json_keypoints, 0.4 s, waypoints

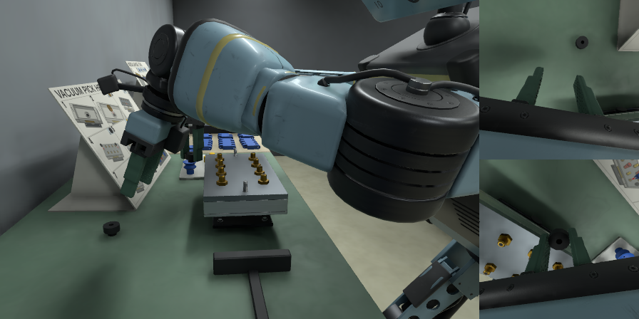R 592 -117 119, 0 0 -100, 76 -65 0, 29. L 663 89 130, 38 -11 -92, -26 -96 1, 48. Base. Camera 541 596 309, -8 -96 -28, -100 8 0
{"right": {"points": [591.6, -116.7, 238.5, 573.4, -100.6, 118.5, 610.4, -132.5, 118.6]}, "left": {"points": [617.0, 102.5, 239.8, 654.2, 56.6, 130.1, 672.1, 121.7, 129.7]}, "base": [0.0, 0.0, 0.000]}

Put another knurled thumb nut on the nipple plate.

{"right": {"points": [557.8, -143.3, 259.5, 548.8, -141.2, 139.4, 568.5, -144.4, 139.5]}, "left": {"points": [664.4, 54.5, 185.4, 708.9, 3.2, 80.8, 730.4, 67.2, 80.4]}, "base": [0.1, -0.3, 0.000]}
